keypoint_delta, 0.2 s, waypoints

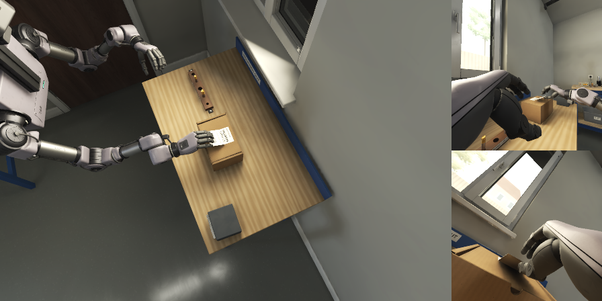R -111 1080 473, 80 53 29, 52 -85 13, 15, tips 15 31 124, 22 62 125, 5 61 126, -12 61 122, -31 63 109. L -372 1020 787, 24 55 -80, -79 59 16, 68, tips 15 -6 124, 24 -88 126, 5 -88 125, -14 -88 122, -36 -86 109. Base. Camera 2026, -3 93 36, 100 3 0

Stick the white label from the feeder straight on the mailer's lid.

R499500500503496501498504500t500501500i500500500m500500500r500500500l500500500 L500501500504497499497502501t499500500i500500500m500500500r500500500l500500500 B500501500
